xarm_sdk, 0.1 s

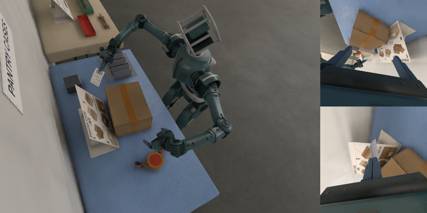R 602 -260 272, 68 40 -62, -49 -38 -78, 0. L 491 376 327, 12 -74 -66, 98 20 -3, 110. Base. Camera 757 761 1240, -34 -48 -81, -89 44 11
right.set_servo_cartesian([602.3, -260.1, 271.5, -128.2, -3.2, -56.6])
right.set_gripper_position(1)
left.set_servo_cartesian([491.3, 376.0, 327.4, -177.1, 48.3, 103.5])
left.set_gripper_position(850)
base.move(0.0, 0.0, 0.0)

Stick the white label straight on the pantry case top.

right.set_servo_cartesian([566.2, -207.1, 272.9, -130.7, -3.2, -45.5])
right.set_gripper_position(0)
left.set_servo_cartesian([491.3, 376.1, 327.6, -177.1, 48.3, 103.5])
